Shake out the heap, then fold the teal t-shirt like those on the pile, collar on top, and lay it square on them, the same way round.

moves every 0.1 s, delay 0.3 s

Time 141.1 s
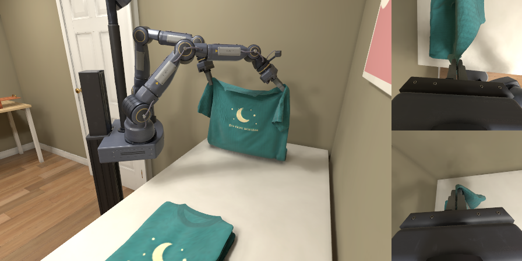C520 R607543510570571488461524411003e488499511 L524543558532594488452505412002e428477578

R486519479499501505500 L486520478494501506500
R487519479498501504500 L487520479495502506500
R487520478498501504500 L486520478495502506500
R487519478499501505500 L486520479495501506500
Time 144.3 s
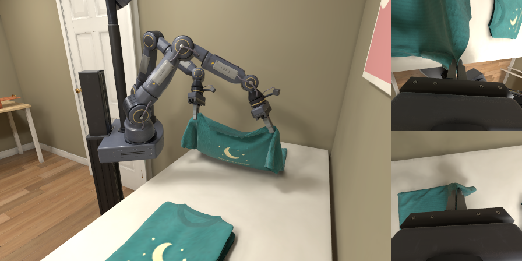C520 R584582470546587480452505412003e488496495 L500582517493590457452459422002e445484566

R501499503 L500499503 B498498501
R501499504 L501499504 B496496501
R501499504 L503499505 B496496501
R502498505 L503499506 B495495501
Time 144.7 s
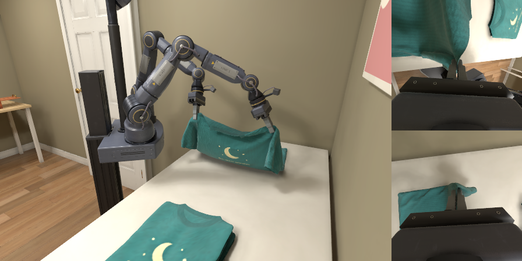C520 R584582470546587480452505412003e488496495 L500582517493590457452459422002e445484566

R503499506 L503500507 B494494501
R504499507499501500500 L504500508 B493493501
R504499507 L504499507 B493493501
R505499508 L506499509 B492492502
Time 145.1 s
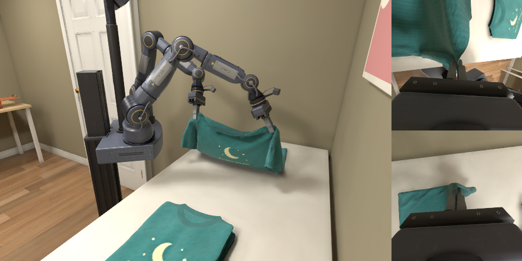C520 R584581470546587480452505412003e488497495 L501582517493590457452459422002e444484565

R505499508 L506499510500501500500 B491491502
R505499509 L506499510 B490490502
R505499510 L506499511e506502500 B490490502
R506498510500501500500 L507500512 B489489503
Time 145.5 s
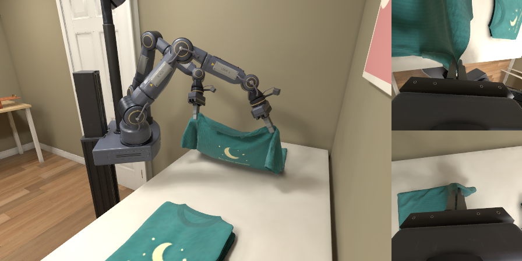C520 R584582470546587479452504412003e486499493 L501582517493590457452459422002e443485562

R507499511 L508500512 B489489503
R507499510 L507499512500501500500 B489488502
R507499511 L508499513 B488488502
R507499511 L508499513 B488488503
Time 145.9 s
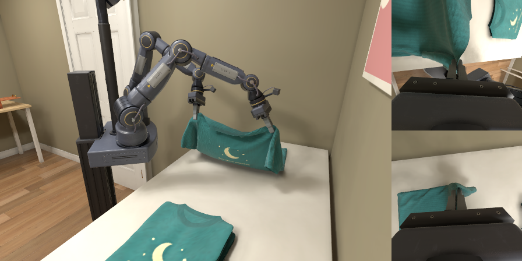C520 R584582470545587479452504413003e485501491 L501582517493590457453459422002e441485558

R507498511500501499500 L507499512 B488488503
R508499512 L508499513 B488488502
R508499511 L509500513500501500500 B488488502
R507499511 L508499513 B488488503
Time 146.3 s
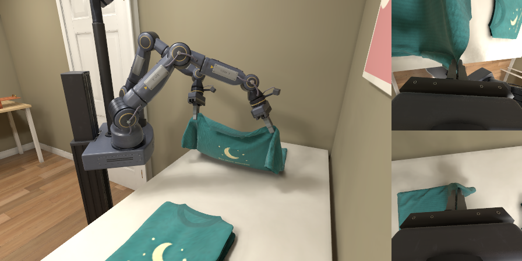C520 R584582470546587479452504412003e484504488 L500582517493590457453459422002e440486554

R507499511500501500500 L508499513 B488488503
R507499511 L508499513 B488488503
R507498511 L508500512 B488488502
R506498510 L507499511 B488488502
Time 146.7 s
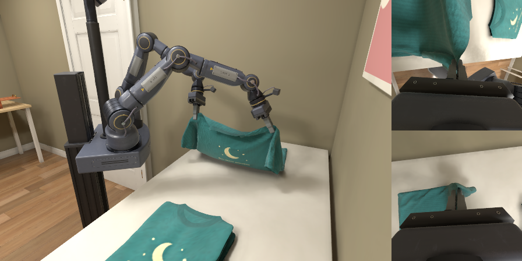C520 R584582470546586479452504412003e482508485 L501582517493590457453459422002e438487551

R506499510 L507499511500501500500 B489489502
R506499510 L507499511 B490490502
R506499510500501500500 L506500511 B491491502
R505499509 L506500511 B491491502
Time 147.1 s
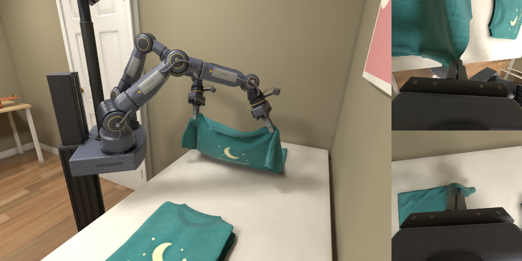C520 R584582469546586479452504412003e481510483 L500582517493590457453459422002e437488548

R504499507 L505499509e506504500 B491491502
R504499507 L504499508e505504500 B492492502
R503499506 L503499506500501500500e505504501 B493493502
R503499506 L504499506e506504502 B494494501
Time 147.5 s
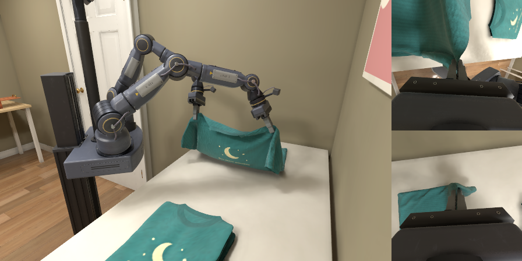C520 R584582470546587479452504412003e480515479 L501582517493590457453459422002e436490544

R503499505 L503499506e505503502 B495495501
R501498504 L502499505e504502502 B496495501
R501498503 L501499504e503502501 B497496501
R500499503 L501499502 B497497500
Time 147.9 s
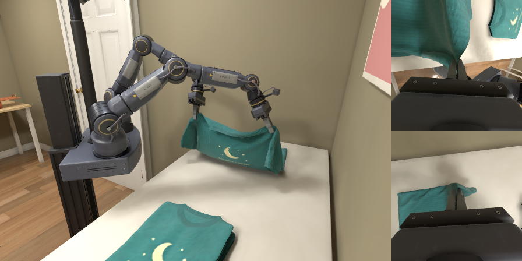C520 R584582470546587479452504412003e480517477 L500582517493590457452459422002e436491542

R500499501500501500500 L500499501
hold
hold
hold
